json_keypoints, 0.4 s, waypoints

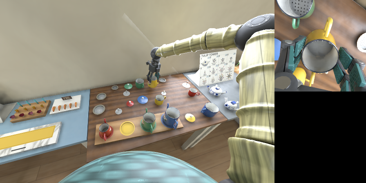R 846 -165 924, 1 0 -100, 46 -89 0, 69. Base. Camera 132 -4 1489, 70 -2 -71, -3 -100 0
{"arm": {"points": [845.2, -164.9, 1044.3, 826.1, -125.5, 924.1, 866.8, -204.3, 924.5]}, "base": [0.0, 0.0, 0.000]}

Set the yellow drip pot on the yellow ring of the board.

{"arm": {"points": [801.6, -140.5, 1065.0, 773.3, -112.4, 945.1, 829.0, -168.3, 944.8]}}
